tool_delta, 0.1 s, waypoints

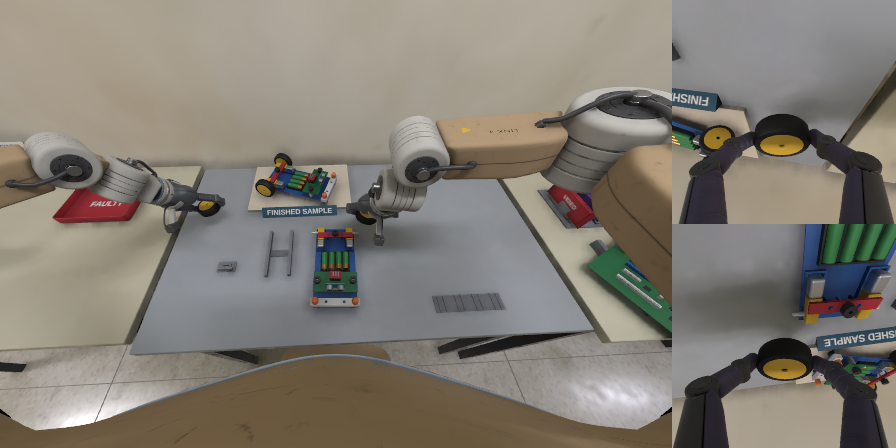R 85 473 371, -7 87 48, -99 -12 7, 56, tips 0 -36 145, 0 37 146. L -362 496 414, 11 87 47, -98 19 -11, 56, tips 0 34 145, 0 -38 146. Base. Head 0 54. Camera 1374, 0 81 58, 100 0 0

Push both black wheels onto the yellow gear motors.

R513487507468529570485t500534488i500450478 L536411498531533427485t500466488i500550479 B500500500 E501500
